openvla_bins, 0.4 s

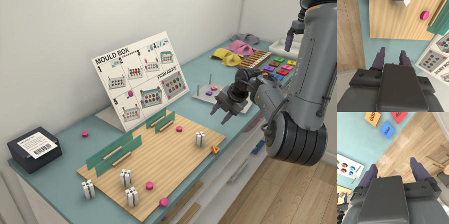R 601 -299 1253, -1 83 56, 98 -11 18, 94. L 191 15 1011, -30 57 76, -73 -65 20, 42. Base. Camera 655, 1 -82 -57

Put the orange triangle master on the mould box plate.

128 128 128 128 128 128 255 129 175 59 135 114 149 115 128 128 128
